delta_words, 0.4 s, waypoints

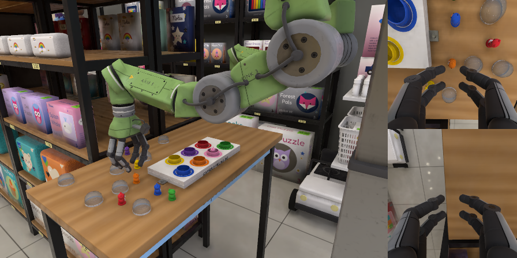R 193 323 1200, 0 100 0, -61 0 -79, 27, tips 18 -22 147, 18 21 147, -18 22 147, -18 -22 147. L -193 345 689, 2 100 -1, -61 0 -79, 27, tips 18 21 147, 18 -21 147, -18 -21 147, -18 21 147. Base. Camera 403, -1 33 94, 100 2 0

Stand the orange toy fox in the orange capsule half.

R right 0 tipaway 0 open 1t500500500i500500500m500499500r500500500 L down 14 away 1 tipaway 0t500499500i500502500m500501500r500499500 B500500500
